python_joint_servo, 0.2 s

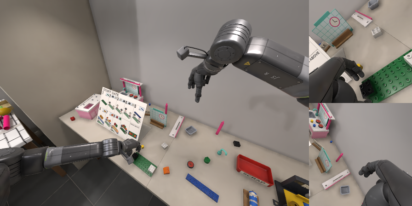R joints 104 40 -74 106 -106 96 -117, 479 -146 1246, 0 -1 -100, 100 -1 0, 88, tips 15 -5 124, 23 95 125, 6 100 125, -10 40 67, -21 39 59. L joints 59 49 -93 109 32 -43 49, 422 138 841, 0 -1 -100, -84 54 -1, 49, tips 15 -15 124, 24 -78 125, 7 -78 125, -10 -40 66, -21 -39 59. Torso joints 377. Base. Camera 80 5 1484, 80 3 -60, 3 -100 0
right.servo_j([1.820, 0.702, -1.285, 1.854, -1.858, 1.680, -2.043])
right.gripper.move(0.088)
right.move_thumb(0.015, -0.005, 0.124)
right.move_index(0.023, 0.095, 0.125)
right.move_middle(0.006, 0.100, 0.125)
right.move_ring(-0.010, 0.040, 0.067)
right.move_little(-0.021, 0.039, 0.059)
left.servo_j([1.025, 0.862, -1.629, 1.905, 0.567, -0.744, 0.854])
left.gripper.move(0.049)
left.move_thumb(0.015, -0.015, 0.124)
left.move_index(0.024, -0.078, 0.125)
left.move_middle(0.007, -0.078, 0.125)
left.move_ring(-0.010, -0.040, 0.066)
left.move_little(-0.021, -0.039, 0.059)
torso.move(0.377)
base.move(0.000, 0.000, 0.000)

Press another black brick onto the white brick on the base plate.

right.servo_j([1.748, 0.820, -1.305, 1.911, -1.907, 1.616, -2.072])
right.gripper.move(0.066)
right.move_thumb(0.015, 0.007, 0.124)
right.move_index(0.024, 0.083, 0.125)
right.move_middle(0.006, 0.088, 0.125)
right.move_little(-0.021, 0.039, 0.060)
left.servo_j([1.080, 0.887, -1.620, 1.977, 0.614, -0.810, 0.844])
left.gripper.move(0.048)
left.move_middle(0.007, -0.079, 0.125)
left.move_little(-0.022, -0.039, 0.060)
